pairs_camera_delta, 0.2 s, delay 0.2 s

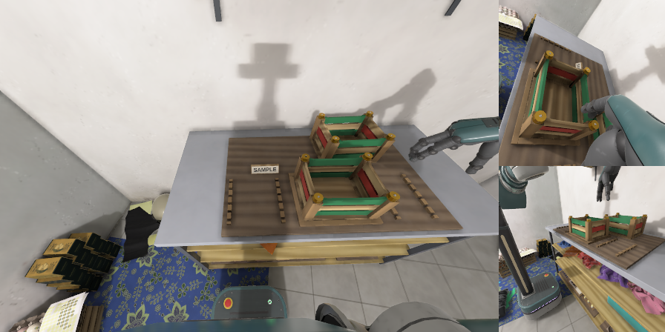R 490 -9 423, 2 64 77, -91 -31 28, 96, tips 15 -12 123, 24 106 124, 7 106 125, -10 40 66, -21 39 60. Base. Camera 1391, -1 -64 -77

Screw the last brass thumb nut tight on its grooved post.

done
